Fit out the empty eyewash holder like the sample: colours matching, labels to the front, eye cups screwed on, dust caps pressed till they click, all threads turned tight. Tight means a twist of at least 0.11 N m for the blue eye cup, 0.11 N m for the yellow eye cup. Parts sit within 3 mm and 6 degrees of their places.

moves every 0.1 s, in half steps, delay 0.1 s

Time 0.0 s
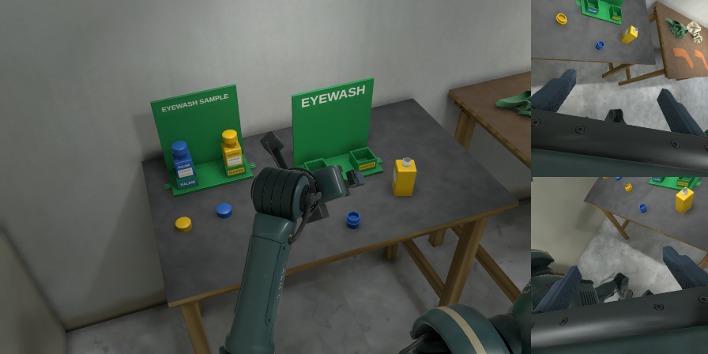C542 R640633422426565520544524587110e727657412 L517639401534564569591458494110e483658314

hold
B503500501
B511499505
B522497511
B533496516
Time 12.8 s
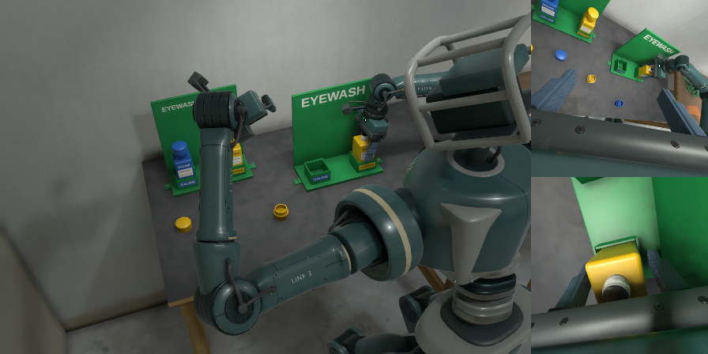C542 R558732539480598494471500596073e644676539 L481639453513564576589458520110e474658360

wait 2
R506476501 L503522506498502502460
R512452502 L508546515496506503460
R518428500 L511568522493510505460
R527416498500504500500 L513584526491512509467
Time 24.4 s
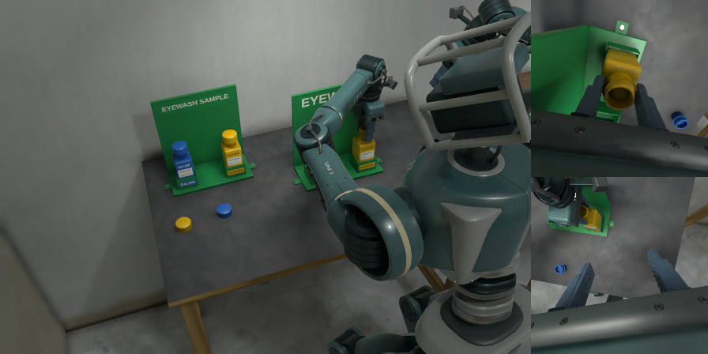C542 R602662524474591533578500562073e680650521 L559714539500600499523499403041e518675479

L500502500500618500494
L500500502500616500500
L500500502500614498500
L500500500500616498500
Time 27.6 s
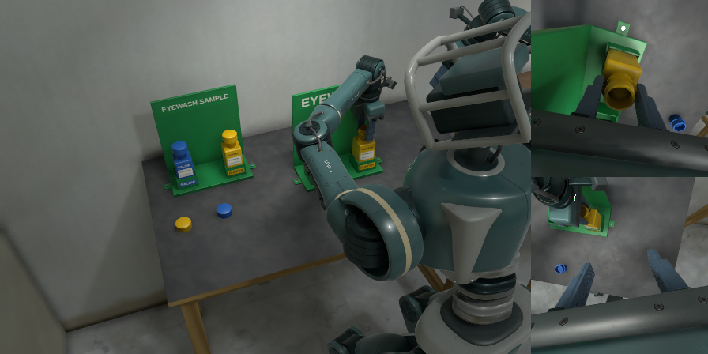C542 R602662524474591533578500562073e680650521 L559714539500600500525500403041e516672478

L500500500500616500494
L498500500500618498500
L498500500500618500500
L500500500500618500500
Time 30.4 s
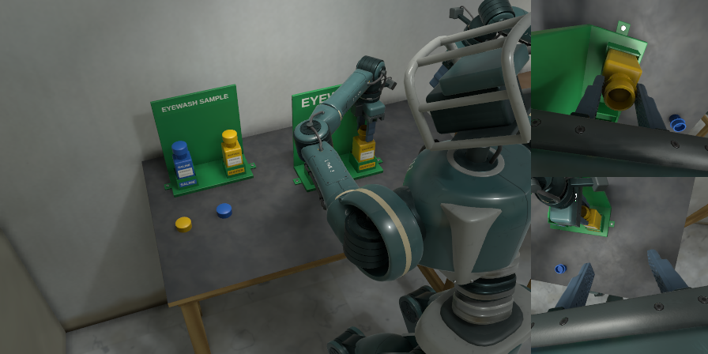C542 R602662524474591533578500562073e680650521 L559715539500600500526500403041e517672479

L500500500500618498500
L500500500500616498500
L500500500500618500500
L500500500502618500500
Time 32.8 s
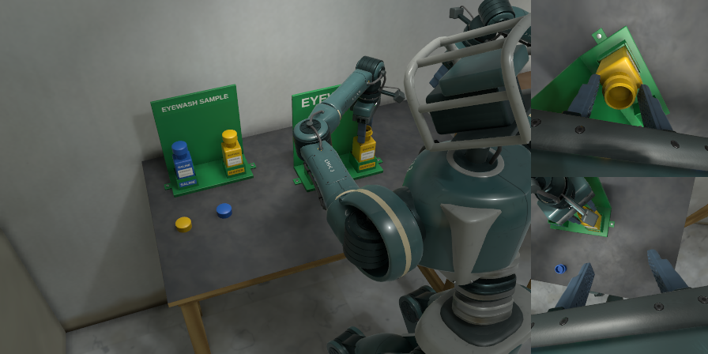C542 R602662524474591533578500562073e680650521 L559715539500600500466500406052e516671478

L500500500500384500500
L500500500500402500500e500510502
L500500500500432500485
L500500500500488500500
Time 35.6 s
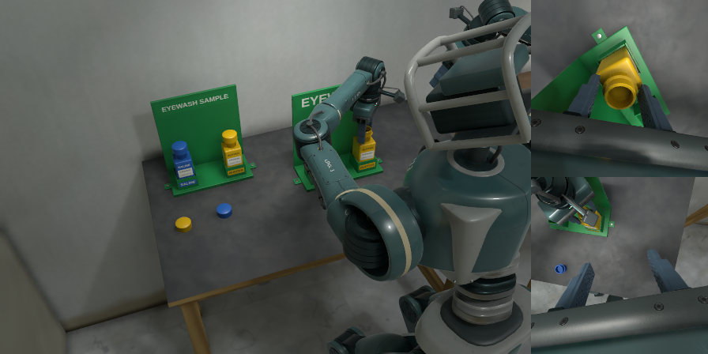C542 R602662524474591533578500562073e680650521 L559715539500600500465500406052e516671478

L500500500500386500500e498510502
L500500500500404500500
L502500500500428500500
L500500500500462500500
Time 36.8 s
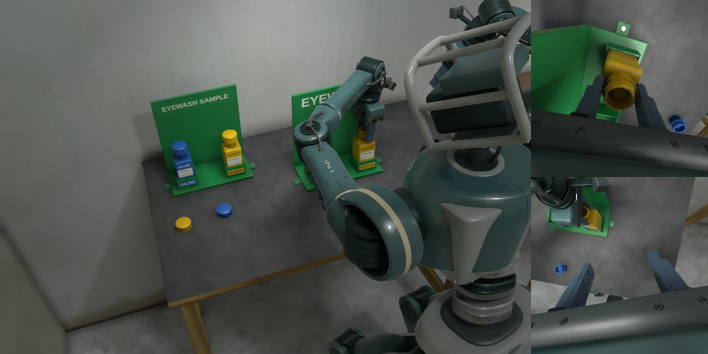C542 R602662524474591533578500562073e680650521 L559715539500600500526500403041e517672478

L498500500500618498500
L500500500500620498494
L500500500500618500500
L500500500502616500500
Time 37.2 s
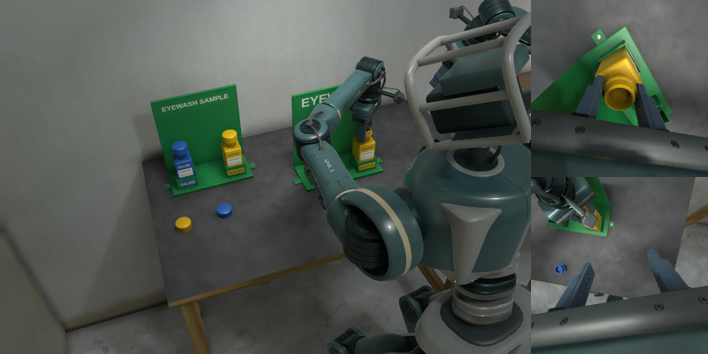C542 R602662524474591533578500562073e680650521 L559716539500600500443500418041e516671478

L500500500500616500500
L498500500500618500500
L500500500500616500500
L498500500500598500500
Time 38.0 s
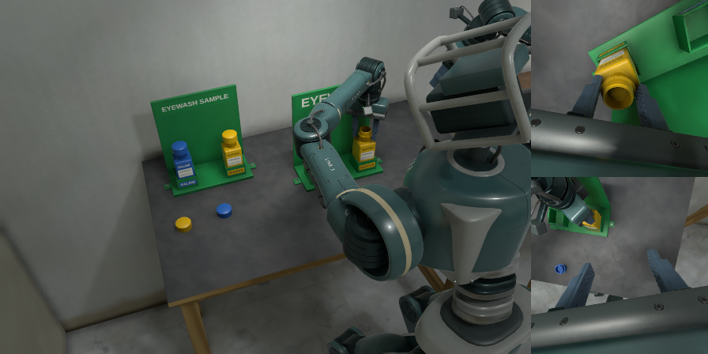C542 R602662524474591533578500562073e680650521 L559716539500600500406500535050e516670478

L502500500500394502500
L500500500498384502500
L500500500500382500500
L500500500500382500500
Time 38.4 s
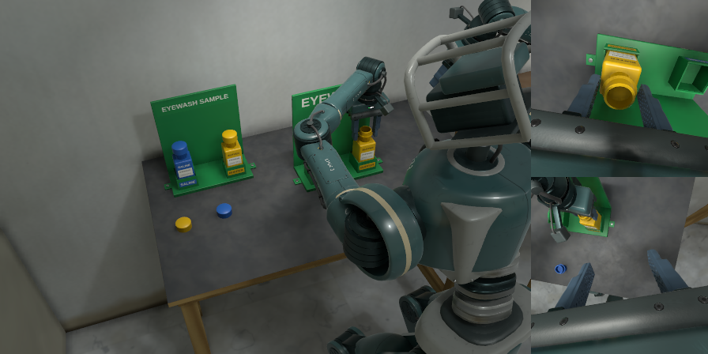C542 R602662524474591533578500562073e680650521 L559716539500600500406500466052e517671478

L500500500500382500500
L500500500500382500500
L500500500500382500500
L500500500498382500500
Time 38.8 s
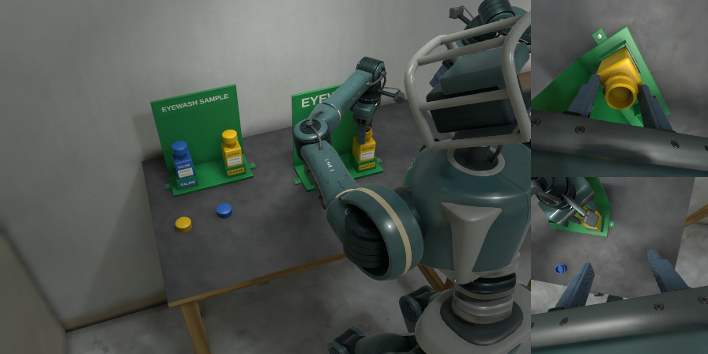C542 R602662524474591533578500562073e680650521 L559716539500600500465500406052e516671478

L500500500498386502500e504510501
L500500500500404502500
L500500500500432500485
L500500500500484500500
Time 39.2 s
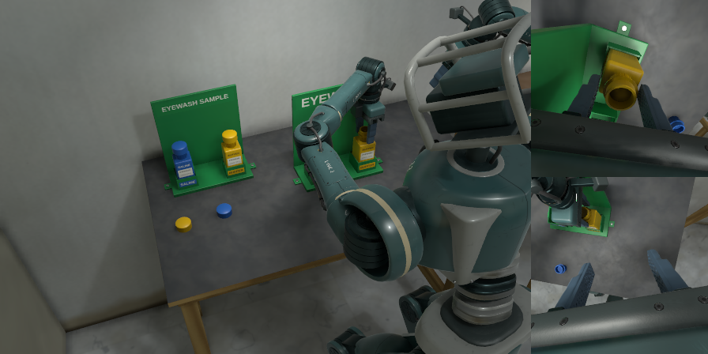C542 R602662524474591533578500562073e680650521 L559716539500600500544500410052e517673479

L500502500500536500500
L500502500500576500500
L500502500500596500500
L500502500500588500494
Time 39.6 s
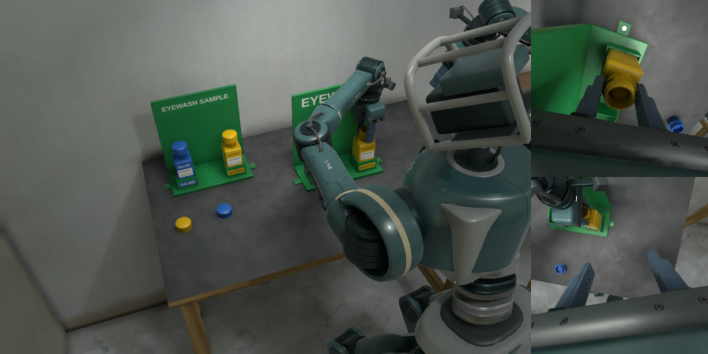C542 R602662524474591533578500562073e680650521 L559716539500600500529500404041e517672478

L500500500500570498500
L498500502500560498504
L498500502500550500500
L500500502502538500500
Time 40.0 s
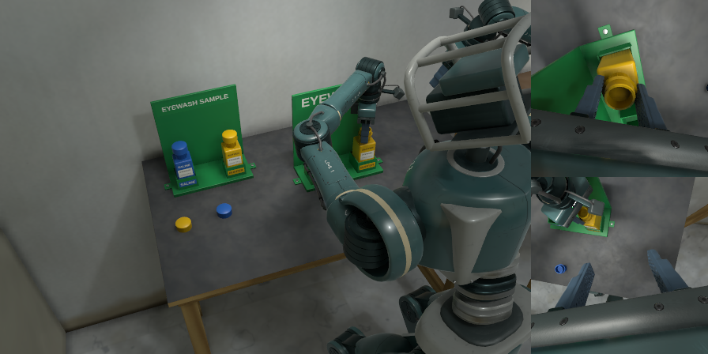C542 R602662524474591533578500562073e680650521 L559716539500600500476500403042e516672478

L502500500502530500500
L500500500500518500500
hold
L500500500500504500504
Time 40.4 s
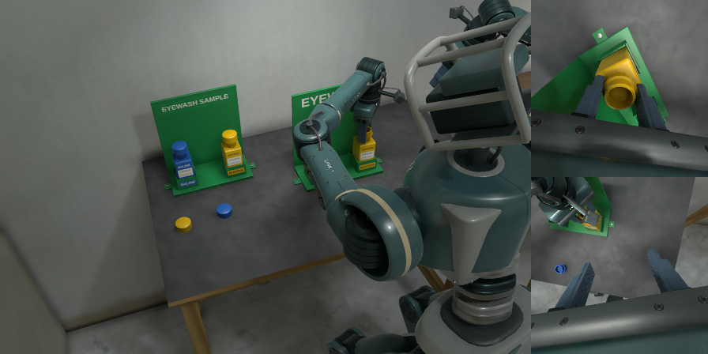C542 R602662524474591533578500562073e680650521 L559716539500600500457500410041e516672478

hold
hold
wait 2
L500500500500502500523
hold
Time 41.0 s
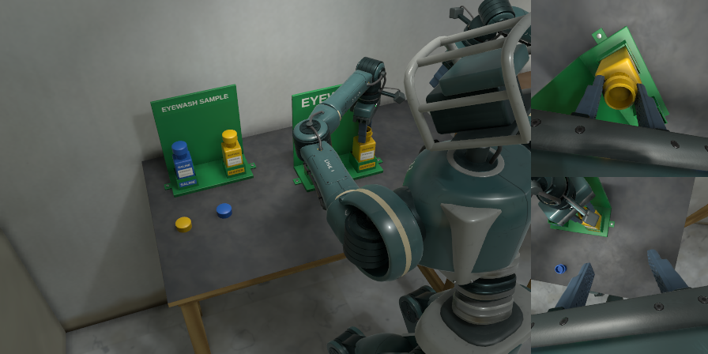C542 R602662524474591533578500562073e680650521 L559716539500600500457500410042e516672478

hold
hold
hold
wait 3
R487504522500496500487 L498476500
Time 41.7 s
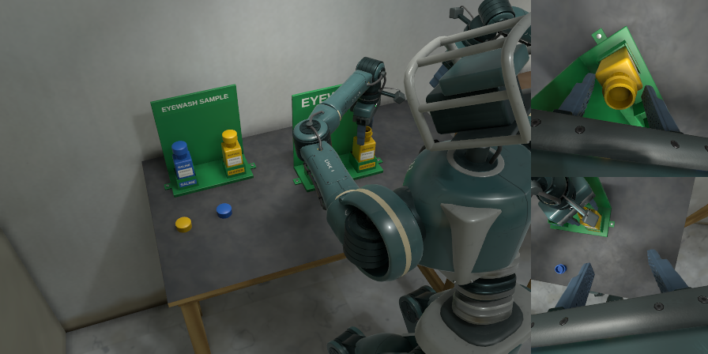C542 R602662524474591533578500562073e680650521 L559716539500600500456500410064e516672478

R473506547500490500500 L493452495500498500504
R462510570502484502500 L475440478500494500500
R452512584504478503500 L453442459498486498500
R447514592504474503500 L435460445499474496500e412476462
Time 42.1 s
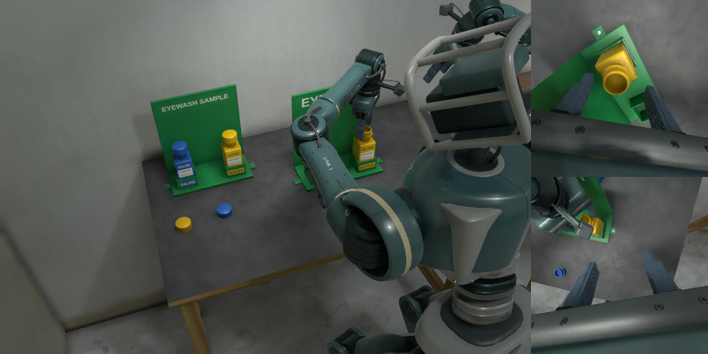C542 R597663533471590531574500567060e678652524 L557708537500600500457500409068e514668477

R445514593502472502500 L424482435497466494500e403484453
R445516593503470504500e467508522 L418494432497462494500e399482438
R443518591503468504500e463506521 L416498434497460494500e406490433
R442524589503466504500 L414502438497462496500
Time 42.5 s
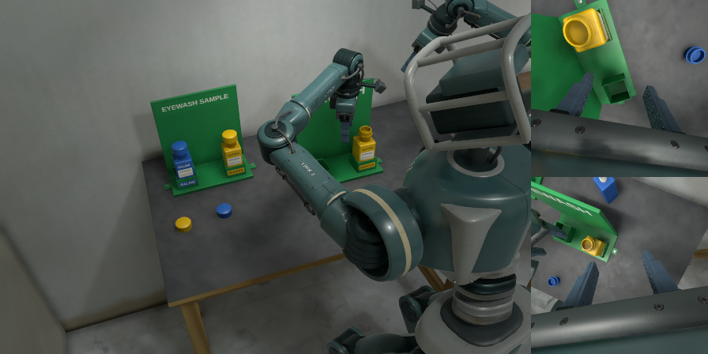C542 R585667552464590526559500581060e671654529 L541702525504600500479501402068e493664467

R436530584503466504500 L411508444497464496500
R433540578503468504500 L410514449499458494500
R430548569503468504500 L410516451499450492500
R427556559501468506500 L407518455501442492500
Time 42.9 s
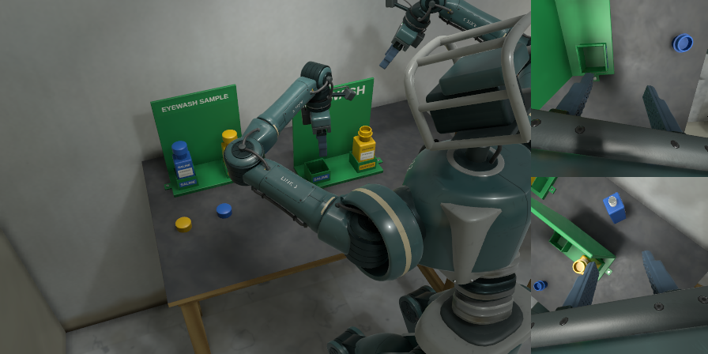C542 R573673570456588517537500593060e660657534 L523703512508600501508500400068e476665452

R427562547501468506500 L408522461501438490500
R426570536503470504500 L406524463503432490500
R426574528501472504500 L404524465505428493500
R431576521501474504500 L404524465507426493500
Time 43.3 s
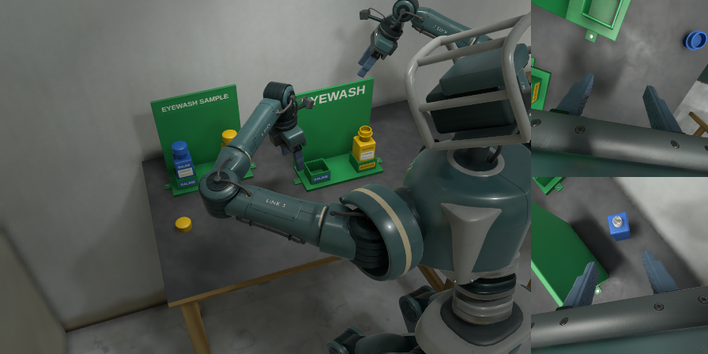C542 R557687581451587507514500599060e645663538 L502708504514599508552500415068e465670432

R437570516501478504500 L404524467507424493500
R450556509502484502500 L402524467509422495500
R465536505502492502500 L402524465511424495500
R483518504500496500500 L402524465510426497500
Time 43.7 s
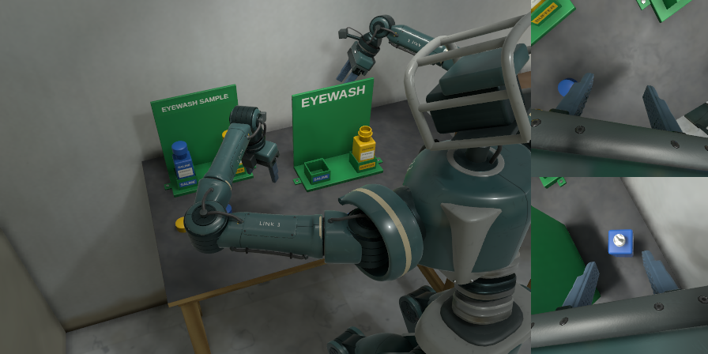C542 R544701584449586499498500600060e630669539 L481713496510597521590500456068e460674412

L400524464510428499500
L400524464510430501500
L398526462510434503500
R500500500 L398526464508440503500
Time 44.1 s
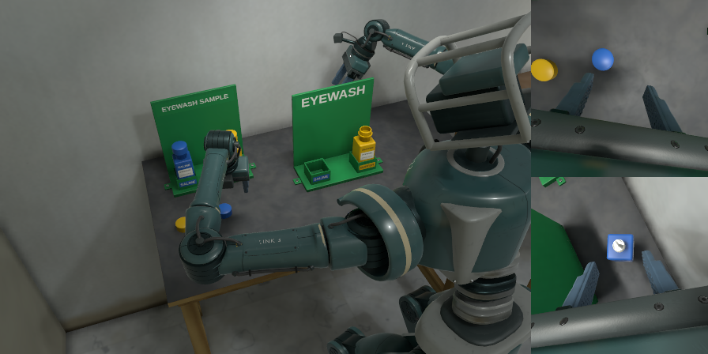C542 R542704585449586498496500600060e628670539 L460718489498595532600500509068e460675397

L402526467508444503500
L413526470507442505500
L425524476507440507500
L446522485505448507500
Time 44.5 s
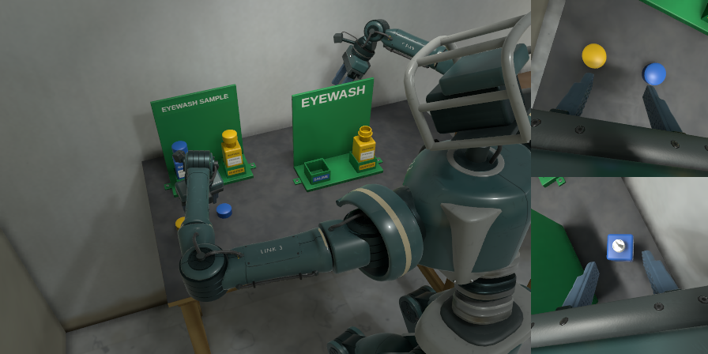C542 R542704585449586498496500600060e628670539 L439724481481593533586500551068e461676389

L465518493503464504500
L482512500502480502500
hold
hold
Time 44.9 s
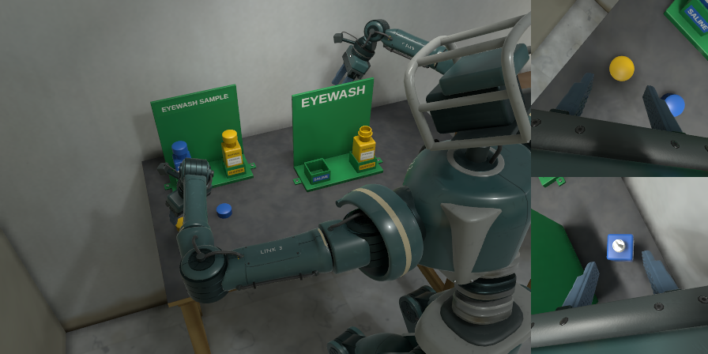C542 R542704585449586498496500600060e628670539 L430727479469591529568500573068e461678390

hold
R490516499500500500494
R480534497
R470552496
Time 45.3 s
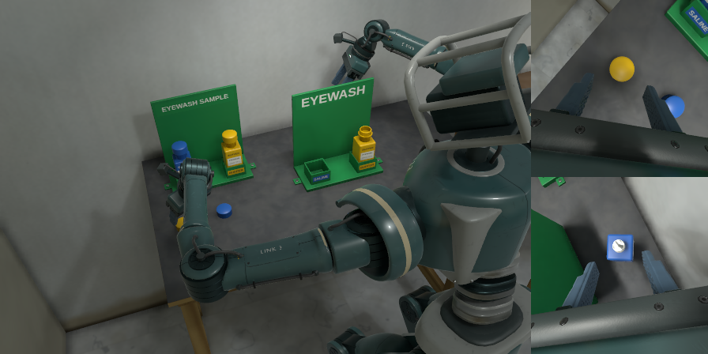C542 R541705585449586498496500600059e627671539 L430727479469591528568500573068e461678390

R466558497
R468552498502498502500
R474544497
R480534497500500500500
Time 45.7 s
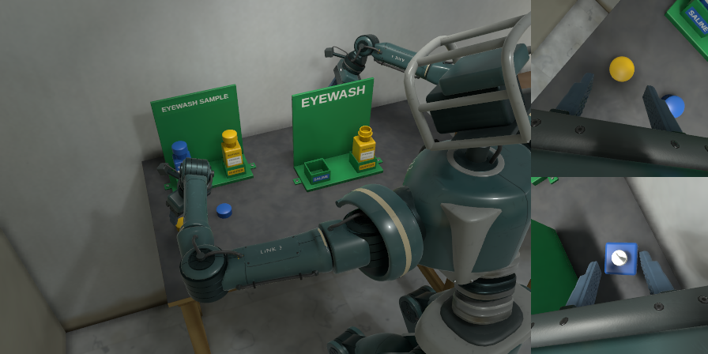C542 R534716584448586498495500600054e622676538 L430727479469591528568500573068e461678390

R484526498
R492514501
hold
R498508500 L500500500
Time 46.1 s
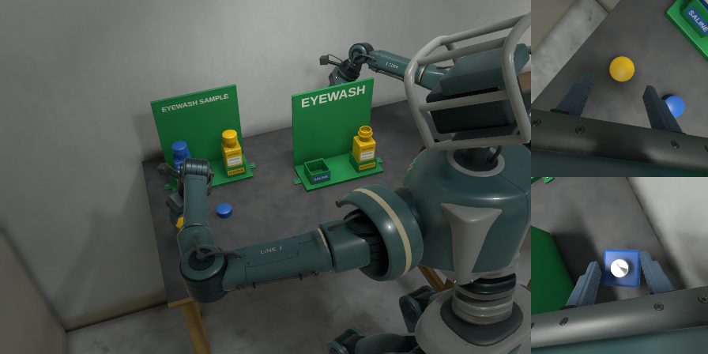C542 R531721584448586498495500600054e618678537 L430727479469591528568500573068e461678390

R498508500500500500460
hold
hold
hold
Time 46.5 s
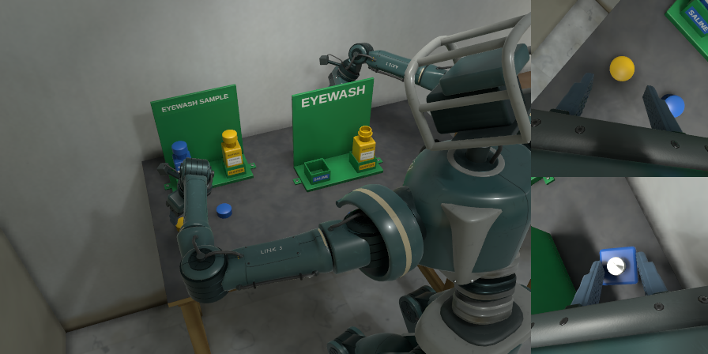C542 R531721584448585497495500600040e618678537 L430727479469591528568500573068e461678390

hold
hold
hold
hold
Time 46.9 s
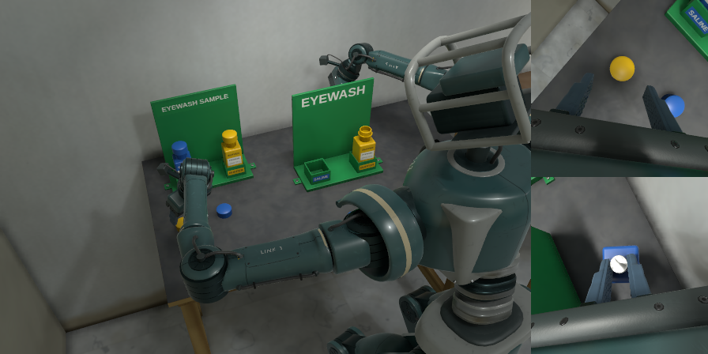C542 R531721584448585498495500600021e618678537 L430727479469591528568500573068e461678390

hold
hold
R500502502500500500490
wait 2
R500502500
hold
R500500500
R508482501
R516462500
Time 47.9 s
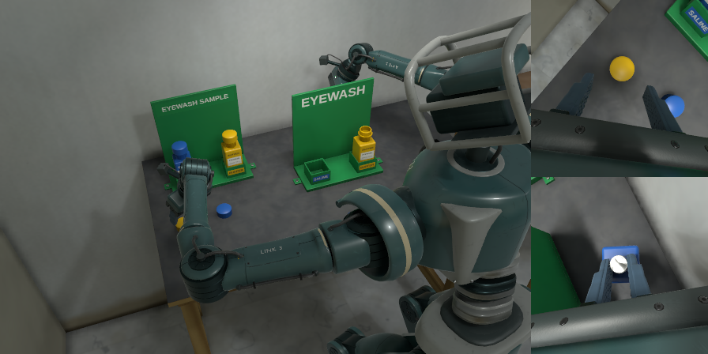C542 R531721584448585498495499600021e618678537 L430727479469591528568500573068e461678390

R514460500
R506478499
hold
hold
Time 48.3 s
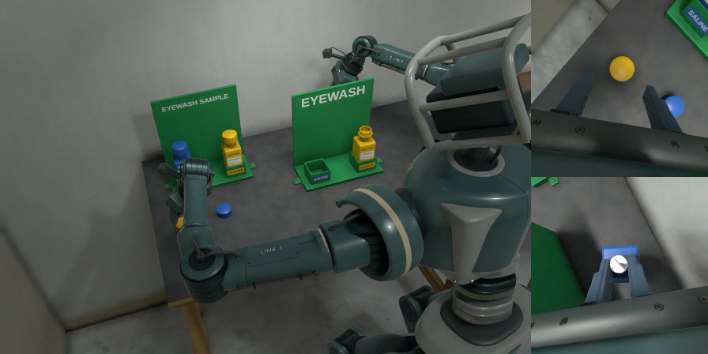C542 R533715584448585498495499600021e621675538 L430727479469591528568500573068e461678390

R544486504500518500500
R586476506500536500500
R614478507500546500500
R613486503500552500500
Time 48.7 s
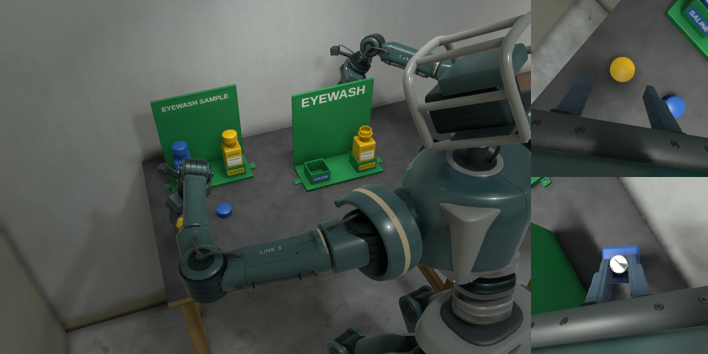C542 R542713584448585505508499600021e633675539 L430727479469591528568500573068e461678390

R612494495500558500500
R611496483500560500500
R608504466498562500500
R601508453498562500500
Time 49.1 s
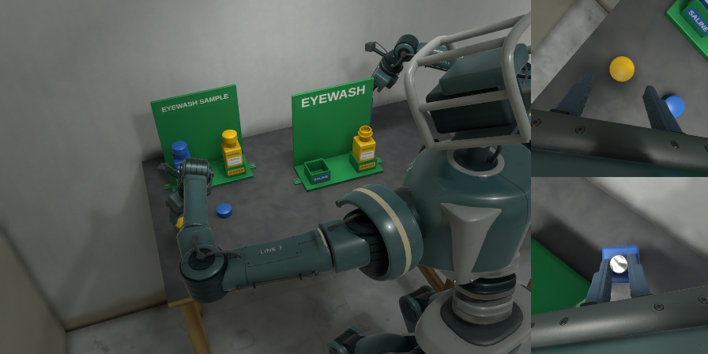C542 R566711583454585526547499588021e659673536 L430727479469591528568500573068e461678390

R593514440498562500500
R586516431500558500500
R577520426500552498500
R565522426498546498500
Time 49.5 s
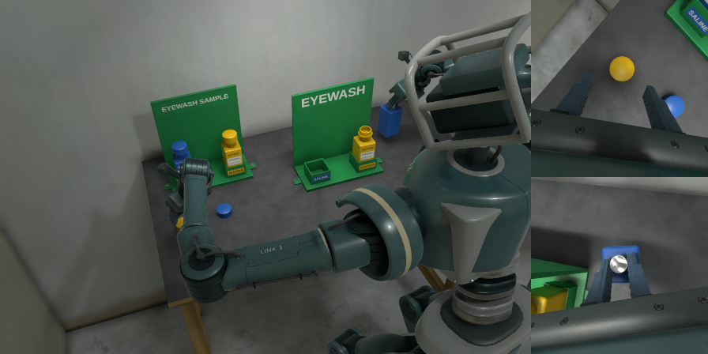C542 R586714572469585543581500559021e676673528 L430727479469591528568500573068e461678390

R546518442498532500500
R532512458498520500500
R517506478
R505502493500504498500
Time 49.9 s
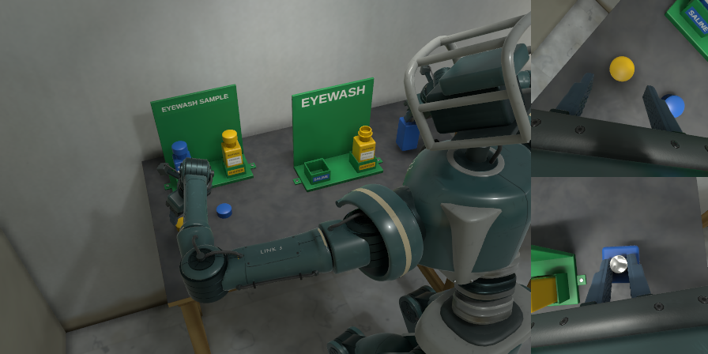C542 R597717559480585549593500537021e683674523 L430727479469591528568500573068e461678390

hold
hold
hold
R498504500
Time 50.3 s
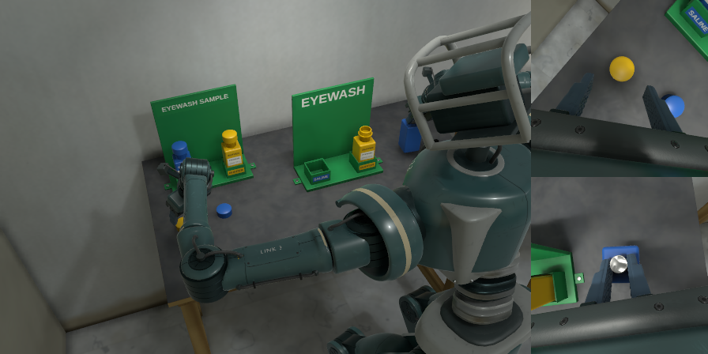C542 R598718558482585549593499536021e683674523 L430727479469591528568500573068e461678390

R498508500
R500512500
R500510500
R500510500
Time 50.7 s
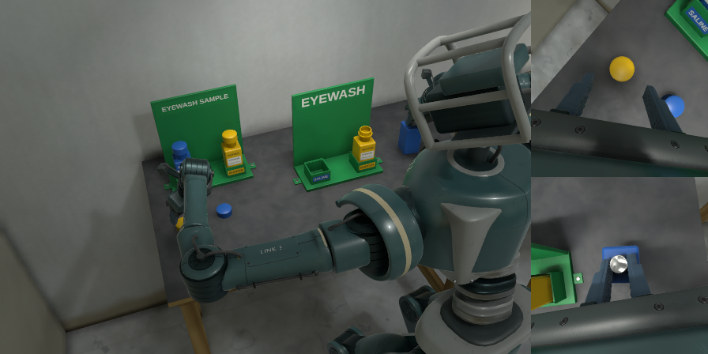C542 R598720558482585549593499536021e683674523 L430727479469591528568500573068e461678390

R500510500
R500510498
R500498500
R500498500
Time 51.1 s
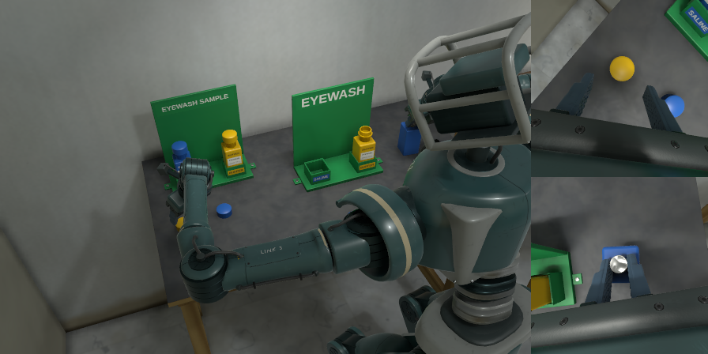C542 R598721558481585550593500536021e683675523 L430727479469591528568500573068e461678390

hold
hold
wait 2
R500500500500498500527
hold
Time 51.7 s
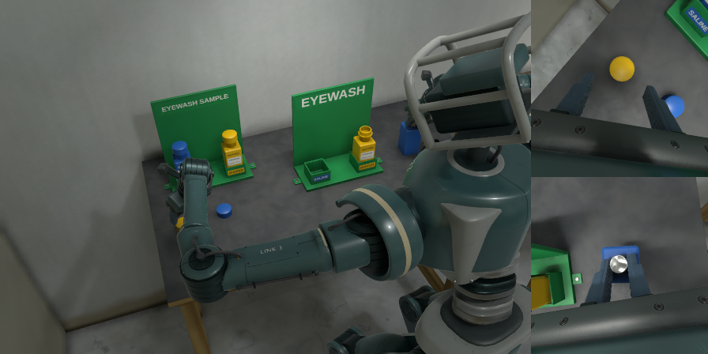C542 R598721558482585549593499536021e683675523 L430727479469591528568500573068e461678390

hold
hold
hold
hold
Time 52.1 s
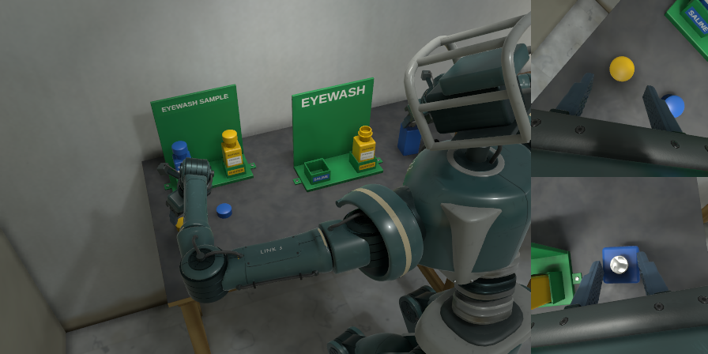C542 R598720558481585549593499536048e683675523 L430727479469591528568500573068e461678390

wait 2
R504478486
R511454475500500500540
R519430478498500500540
R525418493494500499538
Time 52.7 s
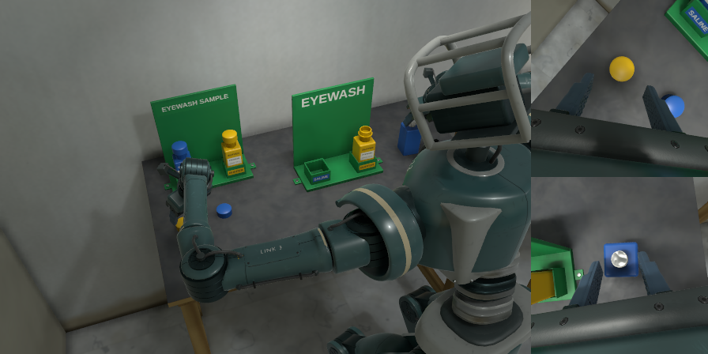C542 R599716555481585549593499536053e684673522 L430727479469591528568500573068e461678390

R531418522486500496500
R535428551479500493500
R536438563475498491500
R532448563477498491500
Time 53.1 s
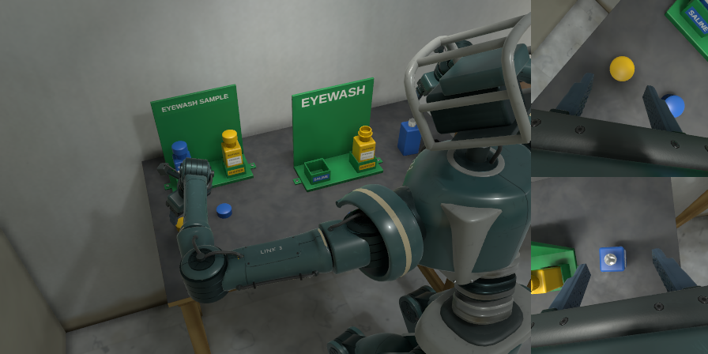C542 R606699560484590541593500536089e686669521 L430727479469591528568500573068e461678390

R526460550485500494500
R518472535490500497500
R508486517
hold
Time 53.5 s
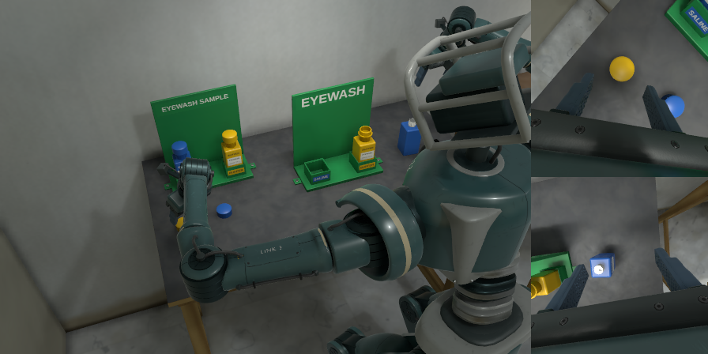C542 R611690570488595529593500537091e681667525 L430727479469591528568500573068e461678390

hold
hold
R504498503502502500500
R505494505
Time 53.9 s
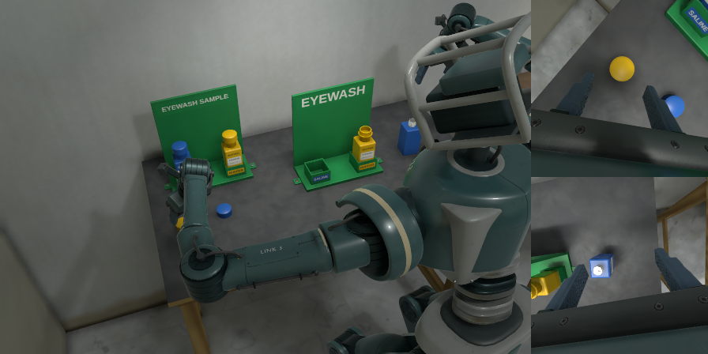C542 R611689571489595529593500537091e680667525 L430727479469591528568500573068e461678390

R503496504500502500500
R500498502
hold
hold
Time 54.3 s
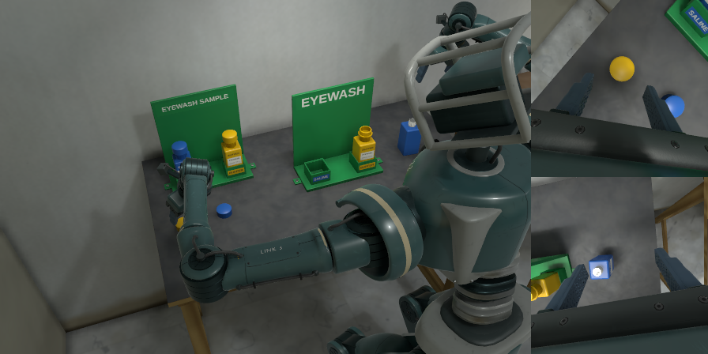C542 R612689572489595529593500536091e680666525 L430727479469591528568500573068e461678390

hold
R498500500
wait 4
R498500500
hold
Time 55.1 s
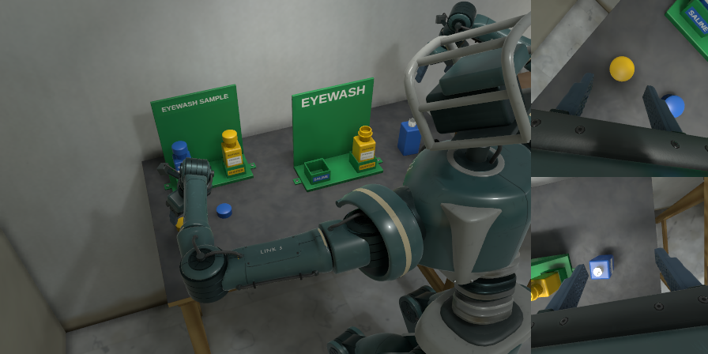C542 R612689572489595529593500536091e680666525 L430727479469591528568500573068e461678390

hold
hold
hold
R502500500
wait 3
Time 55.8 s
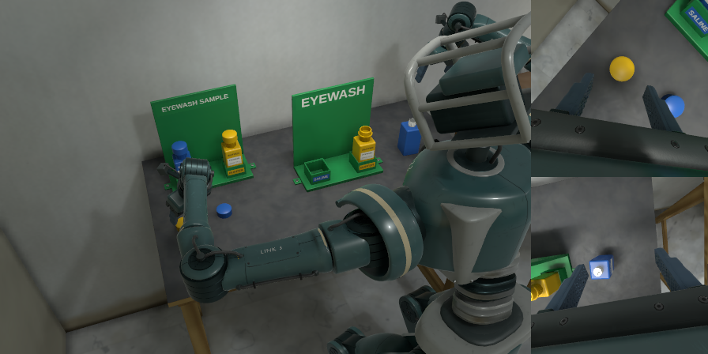C542 R612689572489595529593500536091e680666525 L430727479469591528568500573068e461678390

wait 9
R497512494502482500492
R491526489504462503500
R490536485504442503500e529508478
R488540482505430505500
